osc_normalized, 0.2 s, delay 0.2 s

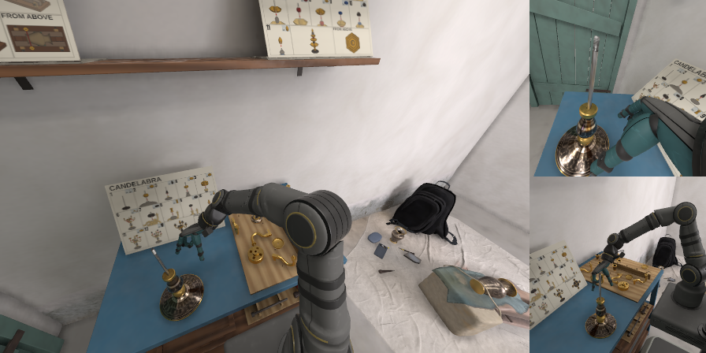R 400 243 173, -40 26 -88, 59 81 -2, 53, tips 12 -6 105, 13 83 106, 5 37 62. Base. Camera 21 128 708, 76 -29 -59, -36 -93 0

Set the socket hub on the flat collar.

[0.027, -0.210, -0.091, -0.003, -0.018, 0.216, -0.33, 0.000, 0.000, 0.000, 0.000, 0.000, 0.000, 0.000, 0.000, 0.000, 0.000, 0.000, 0.000]
